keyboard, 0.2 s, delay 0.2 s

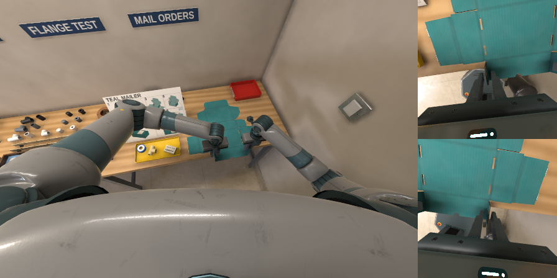R 238 786 340, -1 100 0, 98 1 19, 22. L 32 786 298, 1 100 0, 98 -1 19, 22. Base. Head 1 63. Camera 833, 0 89 46, 100 0 0

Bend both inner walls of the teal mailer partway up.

R> d3 r22 w1 x1 L> a3 r22 x1
